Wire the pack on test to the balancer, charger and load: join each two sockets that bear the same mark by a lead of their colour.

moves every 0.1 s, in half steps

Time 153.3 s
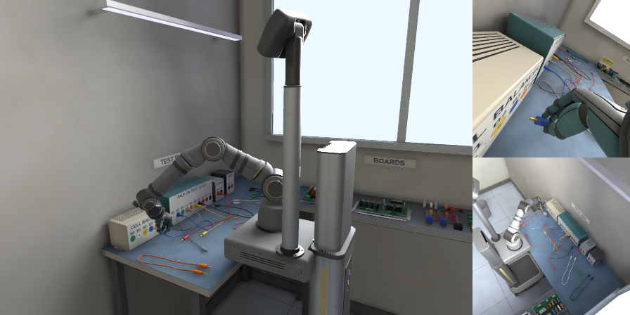C512 R419640545477597513564505577004t506532604i519546606m503552606e478549524

R501498504488478486500
R497498506492484488500
R497498504495488493500
hold
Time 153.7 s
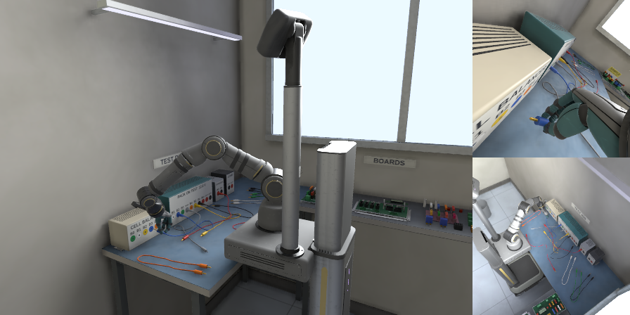C512 R419640545484598505556505583004t506532604i519546606m503552606e479549526

hold
hold
R509504494498490498500
R519508485499478496500
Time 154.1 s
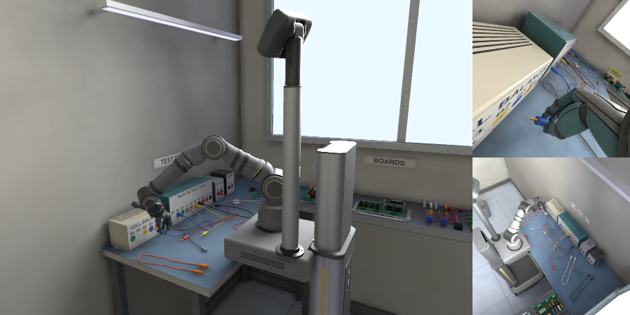C512 R419640545484599505554505584004t506532604i519546606m503552606e479549526

R529512475499466494500
R534518471499460492500
R531528473499464494500t507518494i497488495e511484496
R524536480499472494500t507519493i497486494m501493497e500496498
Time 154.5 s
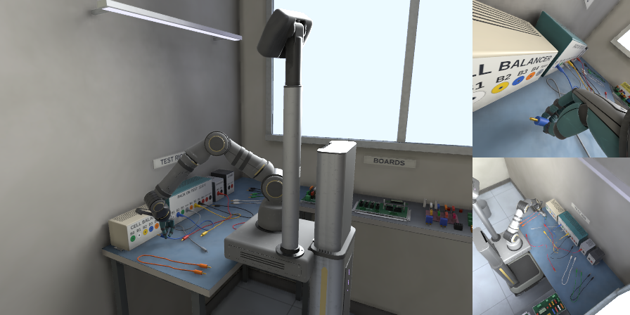C512 R424643541487599501537503593004t506532604i519546606m503552606e481545524

R514540488499484496500t508521491i497485493m501492496e492510501
R507536495500492498500t507516495i499489496m500494498
R502524500i500488495m500495498
Ri502487495m500497499
